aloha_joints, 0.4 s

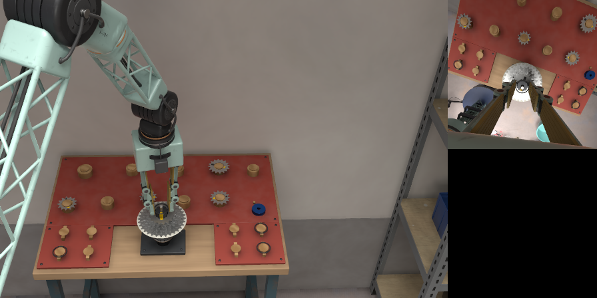R joints 29 35 115 0 30 -41, 628 -337 161, 0 0 -100, 21 -98 0, 39. Torso joints 156. Base. Camera -513 -428 1343, 76 -5 -65, -4 -100 3
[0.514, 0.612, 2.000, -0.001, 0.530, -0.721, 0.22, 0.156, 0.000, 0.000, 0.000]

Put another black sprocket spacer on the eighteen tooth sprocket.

[0.514, 0.626, 2.005, -0.001, 0.511, -0.721, 0.17, 0.156, 0.000, 0.000, 0.000]
